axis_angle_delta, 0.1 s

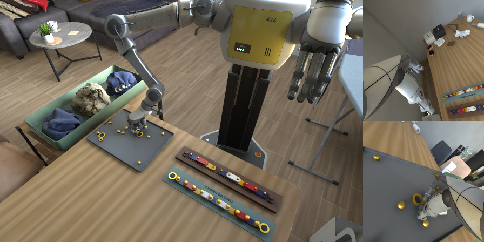R 416 -451 9, 1 0 -100, 67 -74 1, 1, tips 18 40 122, 18 67 123, 7 48 68, -11 45 60. L 580 128 582, 0 0 -100, -100 0 0, 104, tips 9 10 133, 25 -112 135, 6 -113 135, -11 -113 131. Base. Camera 1056 45 863, -66 -27 -71, -37 93 -1

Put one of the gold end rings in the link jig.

right position: -0.1 0.1 0.2; rotation: 0.35 0.90 0.24 0.3; gripper: 0.0; thumb: 0.1 1.5 -0.6; index: 0.3 -1.6 -0.7; middle: 0.0 0.0 0.0; ring: 0.0 0.1 0.0
left position: 0.0 0.0 0.0; rotation: -1.00 0.08 -0.03 0.1
base: 0.0 0.0 0.0
